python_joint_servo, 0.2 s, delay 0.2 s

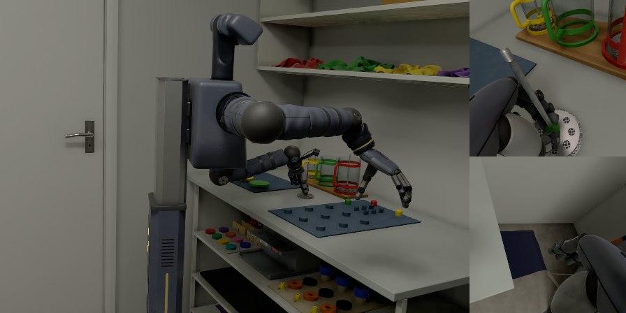R joints 69 101 -68 133 -120 73 -111, 399 -440 240, 0 0 -100, 87 -50 0, 96, tips 15 -12 123, 21 106 124, 4 106 125, -13 107 122, -28 104 102. L joints 8 22 3 102 -10 -82 81, 537 427 32, 34 -8 -94, -26 -97 -1, 9, tips 14 -36 123, 23 -59 125, 6 -59 124, -10 -40 62, -21 -40 56. Torso joints 721. Base. Camera -263 -1557 565, 23 96 -19, 97 -22 5
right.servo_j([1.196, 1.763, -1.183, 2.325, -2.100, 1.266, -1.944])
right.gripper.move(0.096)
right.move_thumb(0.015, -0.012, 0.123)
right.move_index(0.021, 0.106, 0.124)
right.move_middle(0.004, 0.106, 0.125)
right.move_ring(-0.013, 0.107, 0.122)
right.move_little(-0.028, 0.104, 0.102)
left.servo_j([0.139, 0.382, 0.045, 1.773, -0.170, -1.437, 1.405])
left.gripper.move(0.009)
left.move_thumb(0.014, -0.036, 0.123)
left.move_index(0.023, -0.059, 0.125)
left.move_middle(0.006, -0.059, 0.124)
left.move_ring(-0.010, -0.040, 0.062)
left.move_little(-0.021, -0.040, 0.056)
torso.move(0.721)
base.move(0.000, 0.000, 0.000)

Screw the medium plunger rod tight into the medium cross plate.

right.servo_j([1.197, 1.756, -1.179, 2.322, -2.098, 1.275, -1.945])
left.servo_j([0.050, 0.570, 0.060, 1.762, 0.228, -1.174, 1.081])
left.gripper.move(0.000)
left.move_thumb(0.018, -0.058, 0.114)
left.move_index(0.021, -0.047, 0.120)
left.move_middle(0.006, -0.049, 0.119)
left.move_ring(-0.010, -0.041, 0.058)
left.move_little(-0.021, -0.040, 0.053)
torso.move(0.720)
